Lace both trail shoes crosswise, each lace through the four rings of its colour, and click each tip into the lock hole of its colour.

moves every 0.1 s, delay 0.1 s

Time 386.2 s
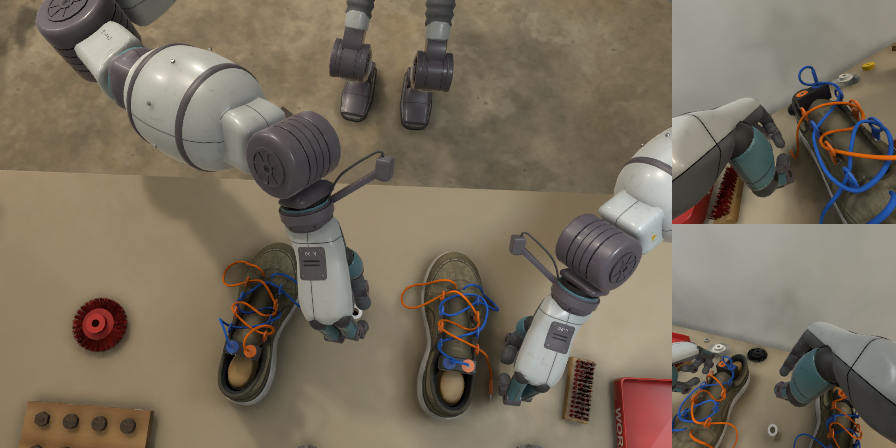C574 R506703276535592481484485402003t521541653i524575655m509554593e405697381 L562744258482596478523526594003t525459634i526424636m508446593e668697370

L492511500497499492500
L495509499498499495500
L497506499499499497500
L498503499
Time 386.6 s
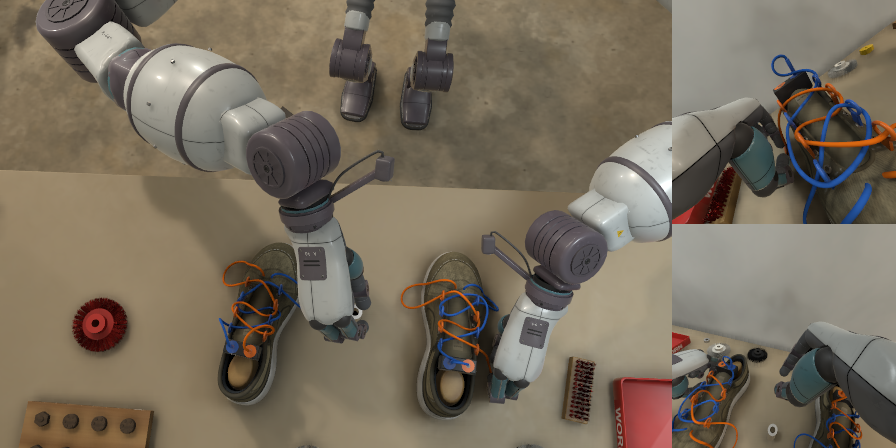C574 R506703276535592481484485402003t521541653i524575655m509554593e406697380 L560748258492596473524528593003t525459634i526424636m508446593e665697366

hold
hold
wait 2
L500501500
L500503499
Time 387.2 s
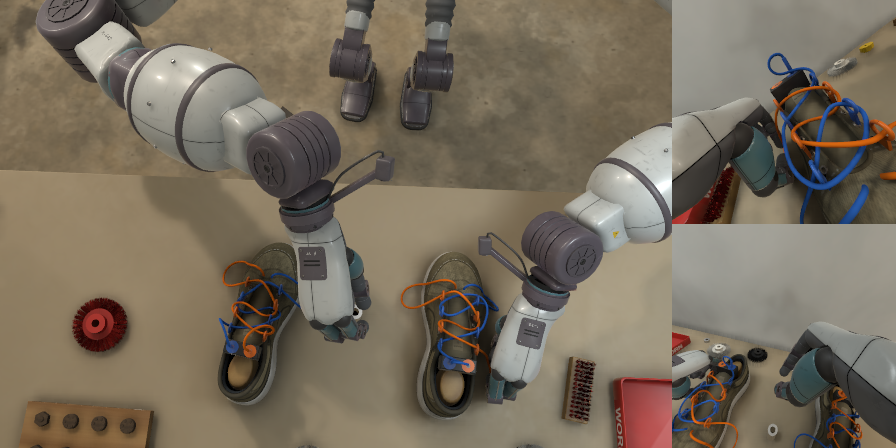C574 R507703276535592481484485402003t521541653i524575655m509554593e406697380 L559749258493596473524528593003t525459634i526424636m508446593e664697365

L500504499
L500504499
L500505499
L500505499
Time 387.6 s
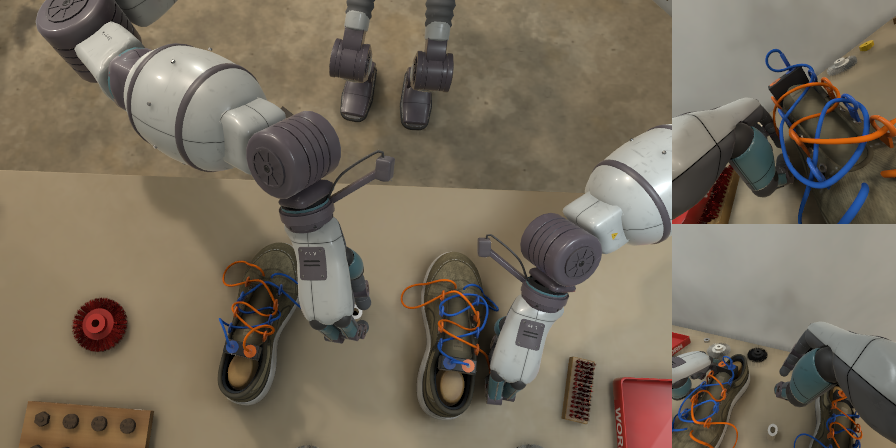C574 R507703276535592481484485402003t521541653i524575655m509554593e406697380 L559751257493596473524528593003t525459634i526424636m508446593e664698365

L500503499501501500500
L500502499
L500501500500500500500
hold
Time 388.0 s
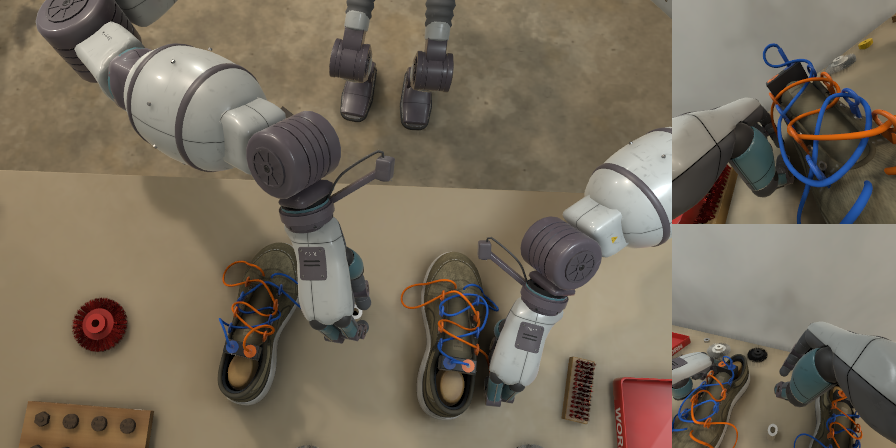C574 R507703276535592481484485402003t521541653i524575655m509554593e406697380 L559752257493596474524527593003t525459634i526424636m508446593e663699365

hold
Lt500498500i501503500
Lt500495500i501506500
hold
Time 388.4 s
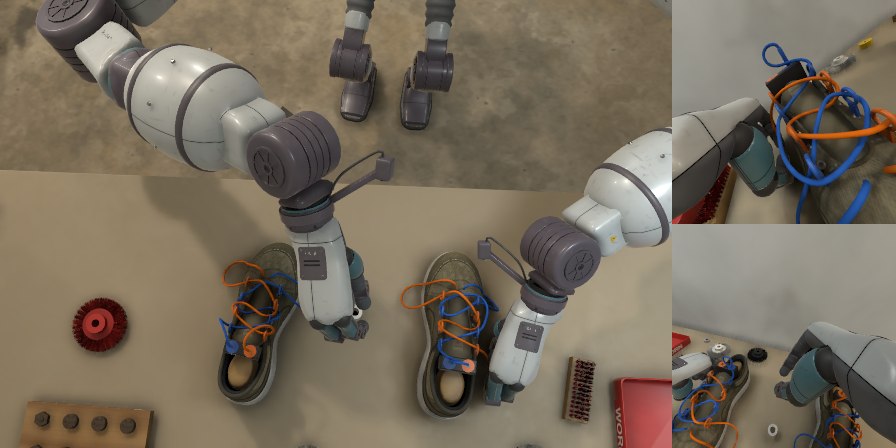C574 R507703276535592481484485402003t521541653i524575655m509554593e406697380 L559752257493596474524527593002t525458634i527425636m508446593e663699365

Lt499496500i500506500
Lt500497500i501506500
Lt500497500i501506499
Lt500496499i501506498
